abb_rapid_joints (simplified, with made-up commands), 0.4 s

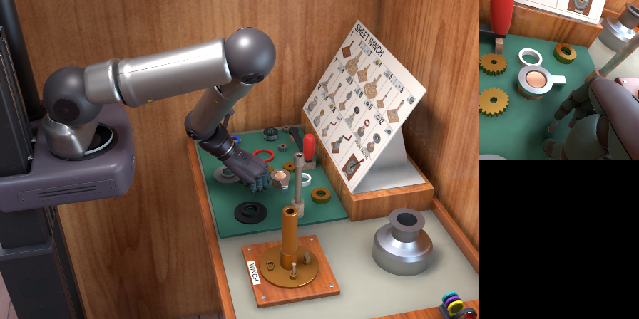R joints 12 77 40 121 41 -70 -14, 442 130 31, 11 17 -98, 84 -54 0, 16, tips 15 25 124, 15 68 126, 7 43 74, -10 40 66, -21 39 59. Torso joints 801. Base. Camera 206 -1041 954, 14 81 -57, 98 -19 -3
MoveAbsJ [12.2,77.1,40.1,120.8,41.5,-70.3,-13.9], v10, fine, tool0;
g_MoveTo 15.7;
Set_thumb [14.7,25.1,124.4];
Set_index [15.3,68.5,125.8];
Set_middle [6.7,43.1,74.0];
Set_ring [-9.7,39.9,65.9];
Set_little [-21.1,39.4,59.1];
Set_torso [801.4];
Set_base [0.0,0.0,0.0];

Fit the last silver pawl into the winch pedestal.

MoveAbsJ [12.2,77.2,40.0,120.7,41.4,-70.3,-13.9], v10, fine, tool0;
g_MoveTo 5.8;
Set_thumb [14.7,31.2,124.4];
Set_index [15.3,60.3,125.9];
Set_middle [6.7,43.1,74.1];
Set_ring [-9.7,39.9,66.0];
Set_little [-21.6,39.3,58.4];
Set_base [-0.2,-0.1,0.0];
